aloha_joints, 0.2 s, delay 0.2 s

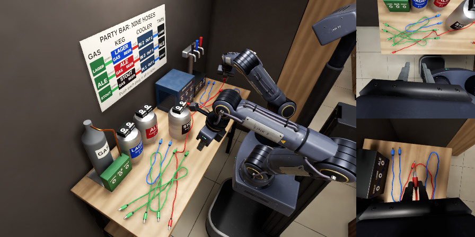R joints -38 55 -90 101 35 41 24, 455 -445 962, 12 -42 -90, -97 -23 -3, 14. L joints -11 -27 -8 107 -23 85 -5, 276 330 1162, 25 -2 -97, -9 -100 0, 31. Torso joints 499. Base. Camera 106 814 1759, 36 -64 -68, -86 -50 1
[-0.196, -0.466, -0.142, 1.863, -0.400, 1.491, -0.090, 0.28, -0.658, 0.952, -1.564, 1.768, 0.611, 0.720, 0.426, 0.13, 0.499, 0.000, 0.000, 0.000]

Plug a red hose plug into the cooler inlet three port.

[-0.196, -0.465, -0.142, 1.862, -0.400, 1.491, -0.090, 0.28, -0.940, 0.838, -1.597, 1.947, 0.536, 0.621, 0.263, 0.00, 0.498, 0.000, 0.000, 0.000]
